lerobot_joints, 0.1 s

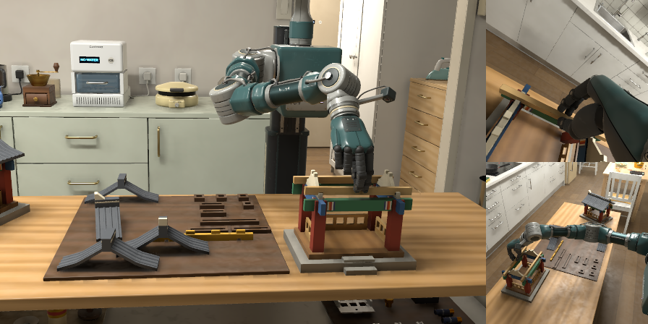R joints 79 16 -65 65 44 -75 48, 742 -17 170, 5 6 -100, 100 -4 4, 5, tips 15 36 124, 24 55 126, 7 57 125, -10 43 56, -22 41 51. Torso joints 642. Base. Camera 1744 -375 480, -96 12 -25, 11 99 3
{"j1.pos": 78.9, "j2.pos": 16.1, "j3.pos": -65.1, "j4.pos": 65.1, "j5.pos": 44.2, "j6.pos": -74.6, "j7.pos": 47.8, "grip.pos": 5, "thumb_x.pos": 14.8, "thumb_y.pos": 35.9, "thumb_z.pos": 124.4, "index_x.pos": 23.6, "index_y.pos": 55.3, "index_z.pos": 126.1, "middle_x.pos": 6.9, "middle_y.pos": 56.6, "middle_z.pos": 124.9, "ring_x.pos": -10.1, "ring_y.pos": 43.1, "ring_z.pos": 55.9, "little_x.pos": -21.9, "little_y.pos": 41.5, "little_z.pos": 51.3, "t1.pos": 641.9, "forward.pos": 0.0, "left.pos": 0.0, "turn_left.pos": 0.0}

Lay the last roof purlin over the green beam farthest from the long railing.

{"j1.pos": 78.5, "j2.pos": 16.0, "j3.pos": -65.2, "j4.pos": 64.9, "j5.pos": 43.9, "j6.pos": -74.0, "j7.pos": 47.9, "grip.pos": 0, "thumb_x.pos": 17.1, "thumb_y.pos": 51.2, "thumb_z.pos": 119.3, "index_x.pos": 21.7, "index_y.pos": 46.4, "index_z.pos": 123.0, "middle_x.pos": 5.7, "middle_y.pos": 49.8, "middle_z.pos": 121.5, "ring_x.pos": -10.4, "ring_y.pos": 42.5, "ring_z.pos": 56.0, "little_x.pos": -21.2, "little_y.pos": 40.6, "little_z.pos": 52.2, "t1.pos": 641.9, "forward.pos": 0.0, "left.pos": 0.0, "turn_left.pos": 0.0}
